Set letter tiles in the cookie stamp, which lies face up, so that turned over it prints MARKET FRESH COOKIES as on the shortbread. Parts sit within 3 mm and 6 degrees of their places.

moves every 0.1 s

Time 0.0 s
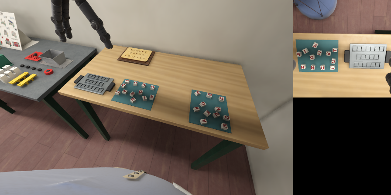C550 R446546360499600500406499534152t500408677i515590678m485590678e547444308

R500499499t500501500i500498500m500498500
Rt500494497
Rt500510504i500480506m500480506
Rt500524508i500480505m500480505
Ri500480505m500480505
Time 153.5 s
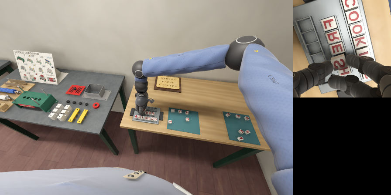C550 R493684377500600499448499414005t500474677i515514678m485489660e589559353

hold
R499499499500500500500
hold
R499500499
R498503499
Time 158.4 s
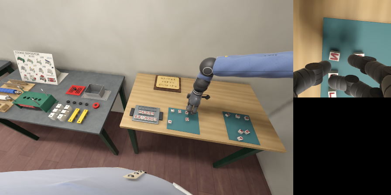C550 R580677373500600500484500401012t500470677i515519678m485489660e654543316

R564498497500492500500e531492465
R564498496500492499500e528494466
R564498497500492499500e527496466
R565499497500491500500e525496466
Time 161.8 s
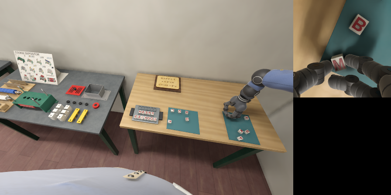C550 R653692371500600500517500401006t500472678i515513677m485489660e679548283

Rt500506498i500496499
Rt500506498
Rt500506499i500496499
Rt500505499
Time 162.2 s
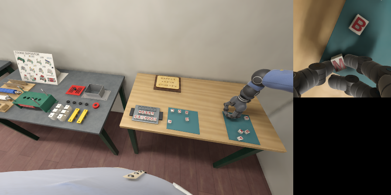C550 R653692371500600499517499401003t500475677i515511677m485489660e678548283

Rt500505499i500495498
hold
R499498499
R499492499
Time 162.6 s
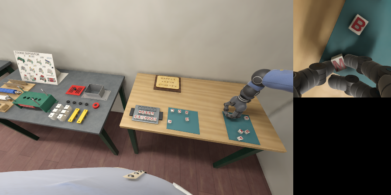C550 R653692371500600499517499401002t500476677i515511677m485489660e678548283

R498484499
R492475500500499500500
R485472501500498500500
R473474501500496500500
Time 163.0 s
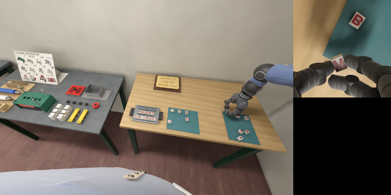C550 R649683372500600500518500402002t500476677i515512677m485489660e679544282

R462479503499494500500e492489514
R450487504499492499500e487493523
R442492505499490499500e483497529
R438497504499490500500e481500531
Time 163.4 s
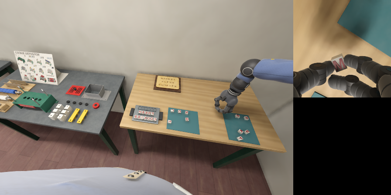C550 R632679373501600499529499404002t500476677i515512677m485489660e674541290

R437498504500490501500e480499530
R438499504500490500500e478503532
R438498504500490500500e477504532
R438497505500490500500e472502535
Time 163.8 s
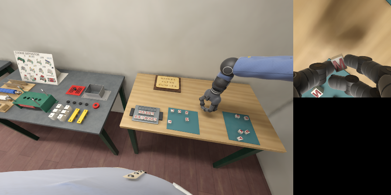C550 R603679375501600499544499410002t500476677i515512677m485489660e665541303

R438500504499490500500e472504534
R437499504499489500500e470504534
R438498504500490501500e468503533
R438500503500490500500
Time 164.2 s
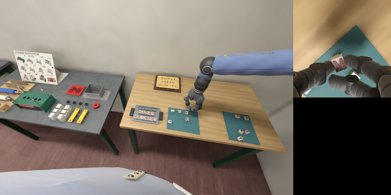C550 R578679377502600499557498418002t500476677i515512677m485489660e652541318

R439498504500490500500
R438498505500490500500
R438499505500490500500e457504532
R438499504500490500500e455502531
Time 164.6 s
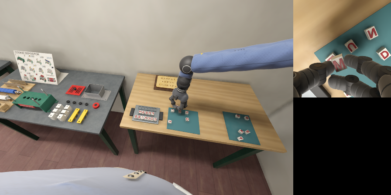C550 R555678379502600499567497426002t500476677i515512677m485489660e635542332

R438499504500490500500
R438501504500490501500
R439505504500490501500
R447507504500491500500
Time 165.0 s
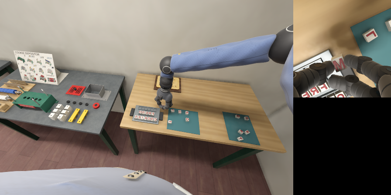C550 R528680381502600498578497438002t500476677i515512677m485489660e616545344

R457510503500493500500
R471512501500495500500
R482510500501497500500
R492505500
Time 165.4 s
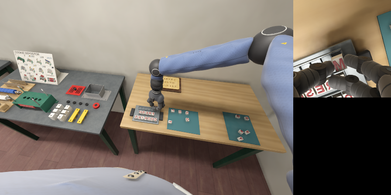C550 R517685382503600499582497443002t500476677i515512677m485489660e604549349

hold
hold
hold
R498504499
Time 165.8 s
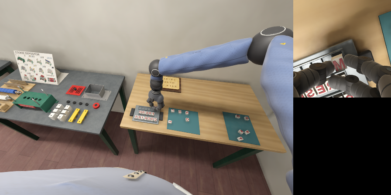C550 R517685382503600499582497443002t500476677i515512677m485489660e603549349

R498509500500500501500e500506500
R499510500
R500506500
R499503499
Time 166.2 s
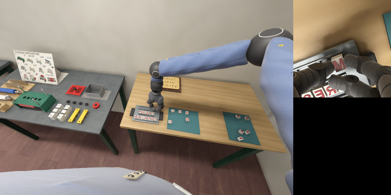C550 R517689382502600499582498443002t500476677i515512677m485489660e603551349

R498502499
R498503499
R499503499
R499502499
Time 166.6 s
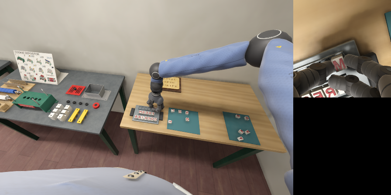C550 R517690382502600499582498443002t500476677i515512677m485489660e603552349

hold
hold
hold
Rt500498500i500502500
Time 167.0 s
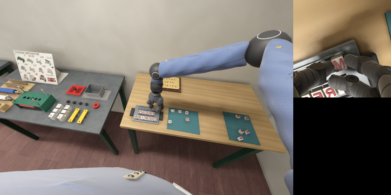C550 R517690382502600499582498443002t500476677i515512677m485489660e603552349

Rt500498499
Rt500498499i500502500
Rt500498500i500502500
Rt500496501
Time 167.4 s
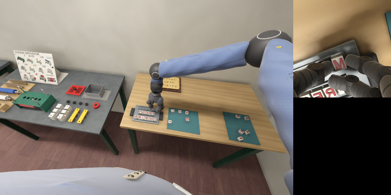C550 R517690382502600499582498443007t500473676i515515677m485489660e603552349

Ri500503500
Ri500503501
Rt500499500i500503501
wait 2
R499491500t500499500
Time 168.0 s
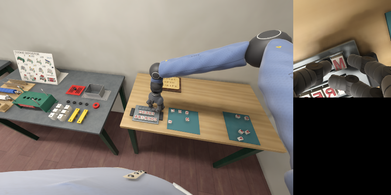C550 R517690382502600499582498443011t500471677i515518678m485489660e603552349

R500483500500501500500
R505476499500504499500
R513476497500508499500
R526477497500513500500
